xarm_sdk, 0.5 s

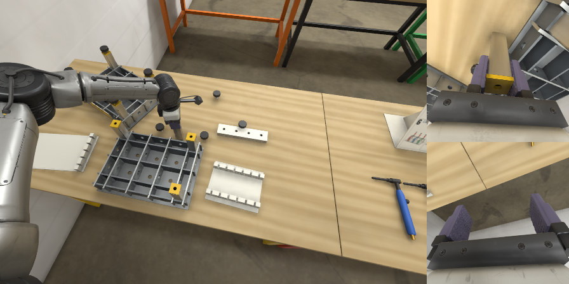R 480 -450 310, 0 0 -100, 0 -100 0, 94. L 561 333 113, 0 0 -100, -88 -48 0, 32. Base. Head 23 60. Camera 221 26 709, 46 19 -87, 39 -92 0
right.set_servo_cartesian([480.2, -450.0, 309.9, 179.9, 0.0, 0.1])
right.set_gripper_position(850)
left.set_servo_cartesian([560.6, 332.5, 113.2, 179.9, 0.2, -61.2])
left.set_gripper_position(287)
base.move(0.0, 0.0, 0.0)
head.move(23.0, 60.2)

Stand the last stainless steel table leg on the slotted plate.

right.set_servo_cartesian([480.2, -449.8, 310.2, 180.0, 0.0, 0.1])
left.set_servo_cartesian([561.5, 332.8, 232.9, 180.0, 0.1, -61.2])
left.set_gripper_position(0)
base.move(0.0, -0.2, 0.0)
